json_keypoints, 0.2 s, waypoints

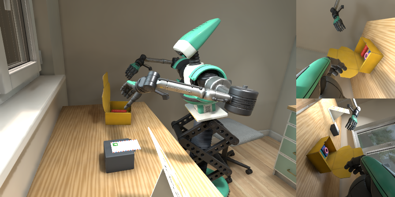R 487 -274 212, 58 23 -78, -1 96 28, 76, tips 15 1 124, 21 92 126, 4 93 126, -12 93 122, -28 94 107. L 490 271 211, 58 -23 -78, 1 96 -27, 77, tips 15 -1 124, 21 -93 125, 4 -93 125, -13 -93 121, -28 -95 107. Base. Camera 467 1101 495, -9 -95 -31, -100 8 5
{"right": {"points": [417.2, -302.0, 305.9, 487.3, -320.4, 198.8, 486.6, -228.0, 225.7], "thumb": [14.7, 1.2, 124.1], "index": [21.1, 92.2, 125.5], "middle": [3.6, 92.6, 125.6], "ring": [-12.4, 93.1, 121.8], "little": [-27.5, 94.3, 107.3]}, "left": {"points": [421.0, 299.2, 305.5, 490.6, 318.2, 198.0, 489.4, 224.7, 224.6], "thumb": [15.0, -0.9, 124.3], "index": [21.3, -92.7, 125.4], "middle": [4.1, -93.4, 125.3], "ring": [-12.6, -93.1, 121.4], "little": [-28.1, -94.5, 106.8]}, "base": [0.0, 0.0, 0.000]}

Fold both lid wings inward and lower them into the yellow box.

{"right": {"points": [424.3, -294.6, 297.6, 507.8, -303.7, 199.4, 492.1, -212.3, 224.6], "index": [21.1, 92.4, 125.5], "middle": [3.7, 92.8, 125.6], "ring": [-12.3, 93.3, 121.7], "little": [-27.4, 94.3, 107.4]}, "left": {"points": [429.0, 292.3, 297.0, 512.2, 301.1, 198.3, 495.8, 209.2, 223.8], "index": [21.3, -92.4, 125.0], "middle": [4.1, -93.2, 125.3], "ring": [-12.6, -92.9, 121.8], "little": [-28.1, -94.5, 106.9]}, "base": [0.1, 0.2, 0.000]}
